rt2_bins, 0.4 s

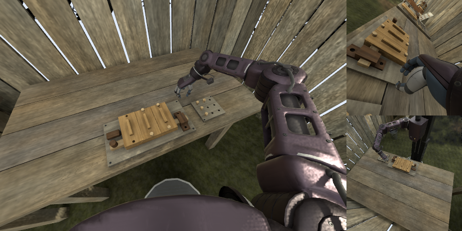R 559 -92 100, 0 0 -100, -8 100 0, 28, tips 13 19 104, 20 60 105, 5 60 105, -8 34 55, -18 33 50. Base. Camera 124 -7 536, 58 -4 -82, -7 -100 0

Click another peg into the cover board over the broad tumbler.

0 137 60 125 128 129 95 166 128 128 128 128 128 128 128 128 128 128 128 128 128 128 128 128 128 128
